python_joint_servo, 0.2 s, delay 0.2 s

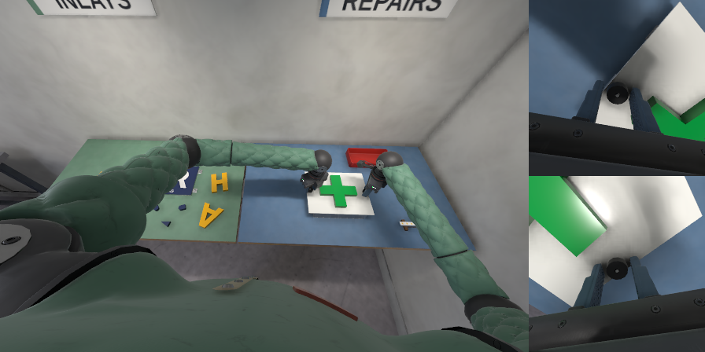R joints 18 37 -28 98 41 -96 134, 702 -348 66, 0 0 -100, 96 -28 0, 37. L joints 56 19 -89 94 57 -82 -67, 654 -90 64, 0 0 -100, 59 -81 0, 37. Torso joints 930. Base. Camera 136 12 859, 56 13 -82, 22 -98 0
right.servo_j([0.320, 0.650, -0.494, 1.716, 0.718, -1.680, 2.339])
right.gripper.move(0.037)
left.servo_j([0.977, 0.333, -1.560, 1.637, 0.990, -1.430, -1.167])
left.gripper.move(0.037)
torso.move(0.930)
base.move(0.000, 0.000, 0.000)

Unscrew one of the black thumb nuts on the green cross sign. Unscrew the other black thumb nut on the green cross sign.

right.servo_j([0.283, 0.584, -0.406, 1.717, 0.640, -1.732, 2.673])
right.gripper.move(0.017)
left.servo_j([1.024, 0.331, -1.620, 1.638, 1.025, -1.393, -1.532])
left.gripper.move(0.017)
